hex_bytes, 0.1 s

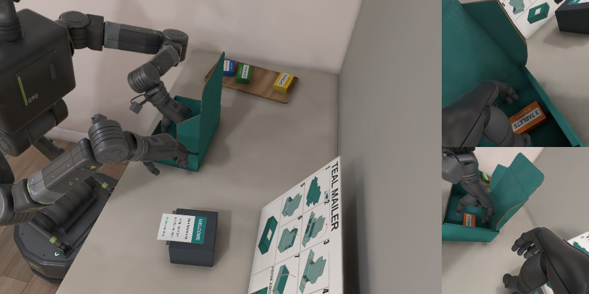R -114 714 638, 13 99 11, 77 -17 62, 45, tips 15 17 124, 21 77 126, 4 76 125, -13 77 122, -28 80 109. L -101 816 841, 0 100 0, -96 0 28, 68, tips 15 -5 124, 23 -88 125, 6 -88 125, -10 -40 66, -21 -39 60. Base. Camera 1674, 3 71 70, 100 -4 0

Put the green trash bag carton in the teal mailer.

8008008008008008008838008008008008008008008008008008008008008008007B48067328008008004BE800800800800800800800800800800800800800800800800800800
